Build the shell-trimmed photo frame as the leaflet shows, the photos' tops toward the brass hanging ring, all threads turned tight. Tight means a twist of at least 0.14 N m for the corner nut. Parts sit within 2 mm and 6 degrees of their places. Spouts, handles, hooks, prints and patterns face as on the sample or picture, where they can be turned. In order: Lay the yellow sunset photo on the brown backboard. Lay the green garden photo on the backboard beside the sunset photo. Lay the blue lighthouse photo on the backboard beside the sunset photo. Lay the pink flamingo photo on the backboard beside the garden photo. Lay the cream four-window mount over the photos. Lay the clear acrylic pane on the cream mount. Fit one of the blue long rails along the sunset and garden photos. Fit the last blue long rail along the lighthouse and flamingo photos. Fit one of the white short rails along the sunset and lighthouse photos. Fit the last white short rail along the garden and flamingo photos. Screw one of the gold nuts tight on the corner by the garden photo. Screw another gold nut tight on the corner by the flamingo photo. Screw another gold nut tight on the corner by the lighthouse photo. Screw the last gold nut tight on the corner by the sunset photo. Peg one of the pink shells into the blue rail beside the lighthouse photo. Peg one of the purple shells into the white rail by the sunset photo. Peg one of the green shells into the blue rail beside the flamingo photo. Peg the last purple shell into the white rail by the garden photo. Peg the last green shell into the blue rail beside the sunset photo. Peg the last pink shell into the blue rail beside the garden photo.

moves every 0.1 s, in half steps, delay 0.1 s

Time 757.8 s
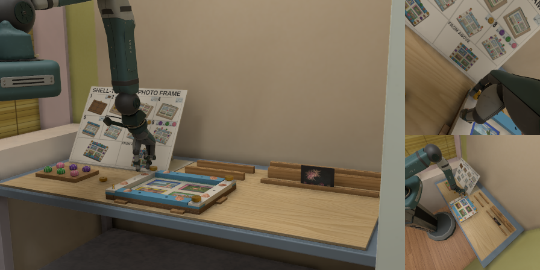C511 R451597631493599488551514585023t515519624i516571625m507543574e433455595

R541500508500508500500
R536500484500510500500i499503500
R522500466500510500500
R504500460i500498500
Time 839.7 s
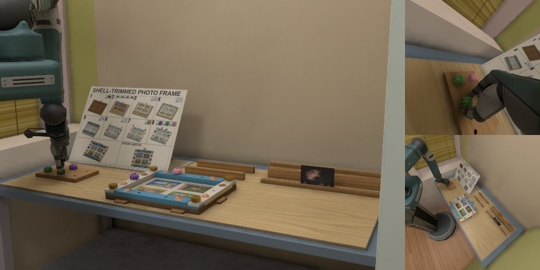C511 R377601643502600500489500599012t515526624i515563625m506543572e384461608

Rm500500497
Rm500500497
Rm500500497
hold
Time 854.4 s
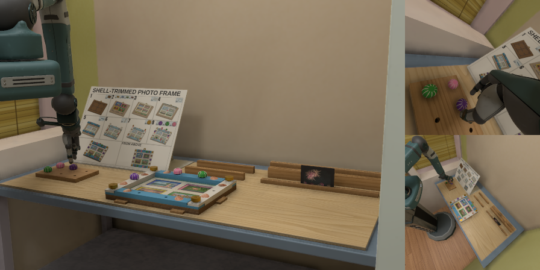C511 R384595656500600500498500600025t515519624i515574625m506544574e389457607

R499534501500496497500
R500530500500496497500
R500518500
R500506500
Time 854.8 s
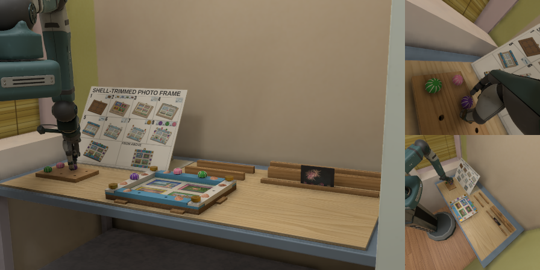C511 R384602656502600500495500600025t515519624i515574625m506544574e388463609

hold
hold
Rt501505500i500495500
hold
Rt500505500i500495500
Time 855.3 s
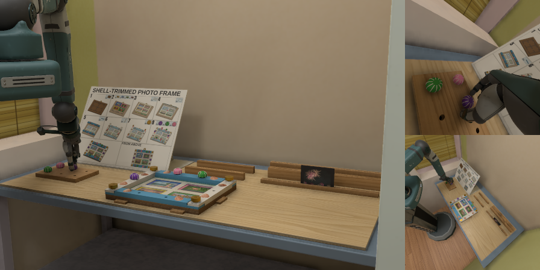C511 R384602656502600500495500600020t515522624i515571625m506544574e388463609

Rt500504500i500495500
Rt500504500i500495500
Rt500504500i500495500
Rt500500499i500499500
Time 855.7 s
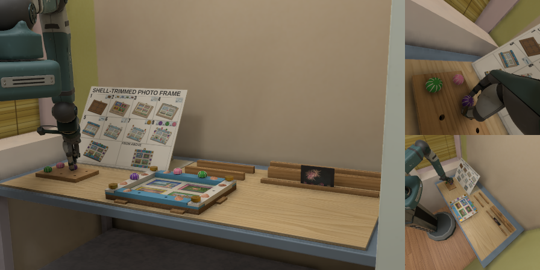C511 R384602656502600500495500600014t515526624i515567626m506544574e388463609

Rt501506498i501493498m500500499
Rt501513497i502486496m500500497
Rt501518495i502483494
Rm500500497
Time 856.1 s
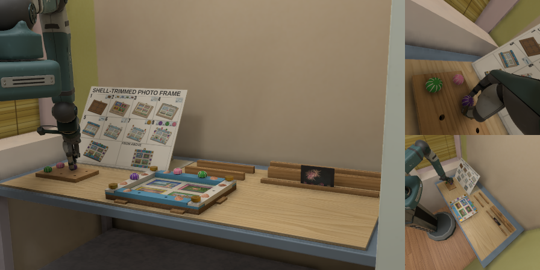C511 R384602656502600500495500600012t515527624i516565625m506544572e388463609

Rt501518495i502483495m500500497
Rm500500497
Rm500500497
hold
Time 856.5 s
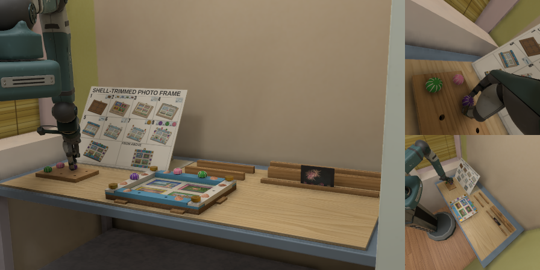C511 R384602656502600500495500600012t515527624i515565625m506544568e388463609

R503488497m500500497
R507466495500502500500
R532456480500508500500m500500497
R571466454500516500500
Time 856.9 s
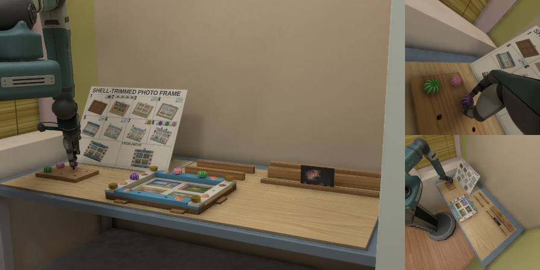C511 R386596655502600500497500600012t515528624i515565625m506544565e390458607

R604478432500524500500
R619484424500530500500i503483494m500501499
R623484423500532500500
R626484420500534500500
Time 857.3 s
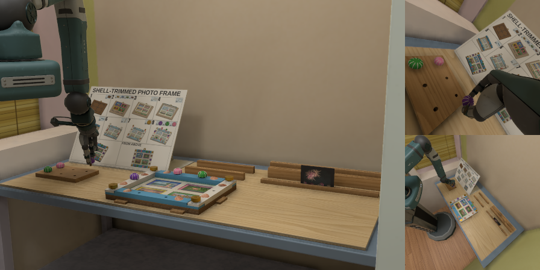C511 R408592640501600500517500599012t515528624i515565625m506545563e405452604

R627484418500534500500
R627486418499536499500
R629486420499538499500
R629488420500538500500
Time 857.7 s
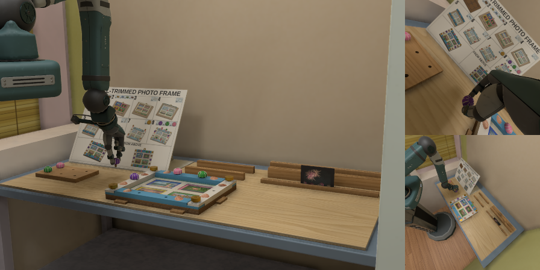C511 R433589624501600499541500591012t515528624i515565625m506545563e424448597

R629494417500540500500
R629498417499540499500
R629500417499538499500
R630502418499538499500
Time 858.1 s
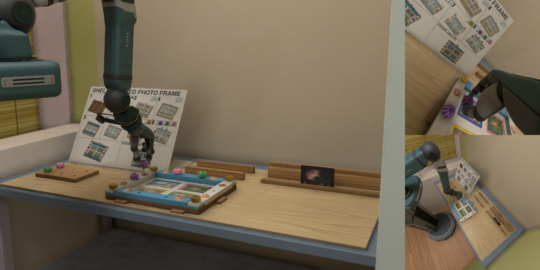C511 R458588608501600499565500576012t515528624i515565625m506545563e442447585

R630504415500538497500
R630506415500536497500
R629506414499536499500
R627504416500534500500
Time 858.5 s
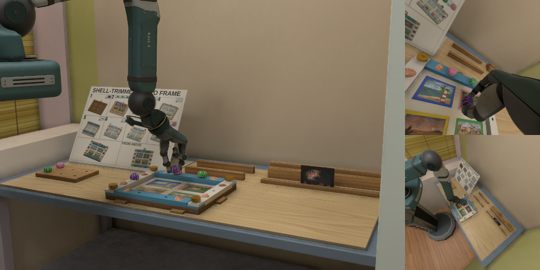C511 R481589594501600499580500560012t515528624i515565625m506545563e453448573

R619506422500530500500
R605508431499524499500
R577512448499516499500
R540520471
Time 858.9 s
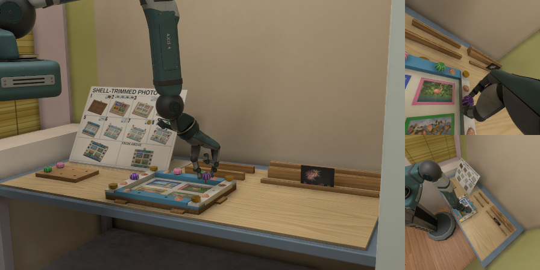C511 R504591579500600499591500542012t515528624i515565625m506545563e464452557

R514522488
R504512496501502499500
hold
hold
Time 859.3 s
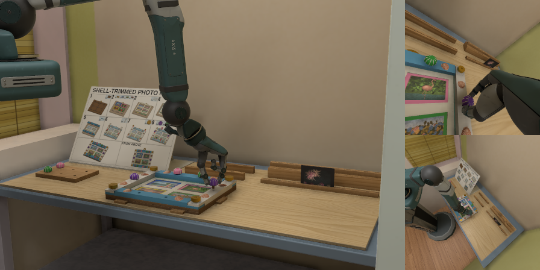C511 R506594577501600499592500540012t515528624i515565625m506545563e466455557

hold
R500502500
R500504500
R501508499
R500510497
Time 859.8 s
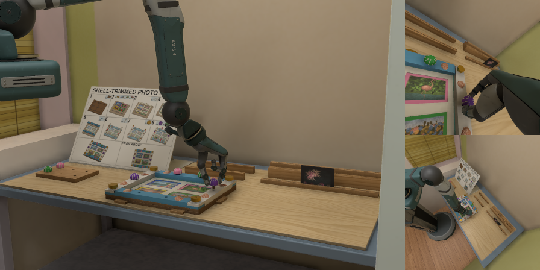C511 R506594577501600499592499540012t515528624i515565625m506545563e466455557

R499510499
R500508500
R500506500
R500508500
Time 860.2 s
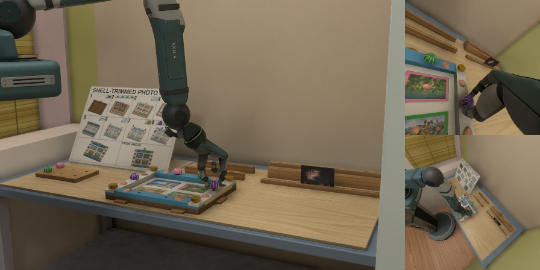C511 R506596577501600499592499540012t515527624i515565625m506545563e466457557

hold
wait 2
R500504500t501509498i501491498
R500500500t501500500i500499500
R500498500t500498500i500502500
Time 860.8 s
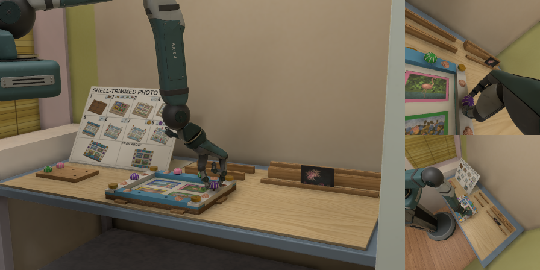C511 R506596577501600499592499540013t515527624i515565625m506545563e466457557

R500494500t500498500i500502500
hold
Rt500499500
hold
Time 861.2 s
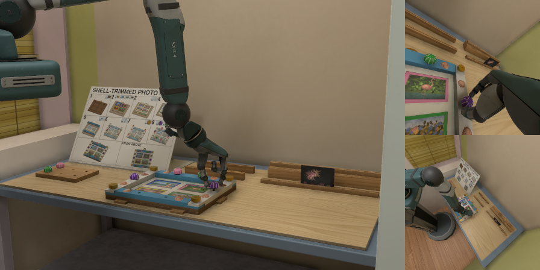C511 R506595577501600499592499540017t515524624i515567625m506545563e466456557

hold
Rt500505500i500496500m500499511
hold
Ri500498500
Rt501513497i502486496m500500502
Rt503527490i505472489m500500497
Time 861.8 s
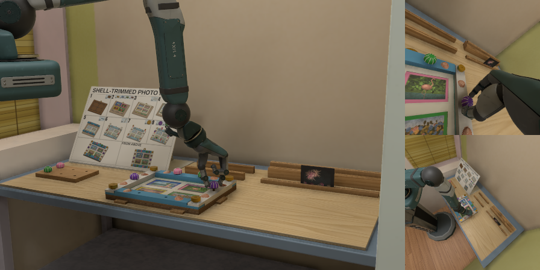C511 R506595577501600499592499540013t515526624i515566626m507544573e466456557

R500500500t505538482i507462480
Rm500500497
Rt505532486i504469484m500500497
Rt504520491i502484492m500500497
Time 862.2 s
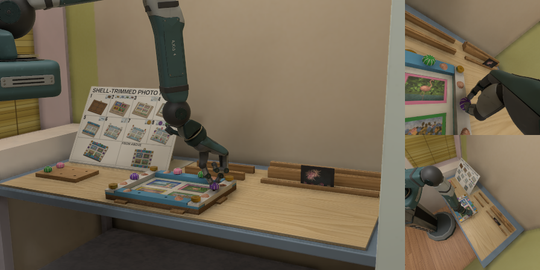C511 R506594577501600499592499540000t513541620i519548619m507544570e466455557

R500510500t505516494i502489496m500500497
R500514500t502491504i497512506m500500506
R500520500i498511506
R501526499
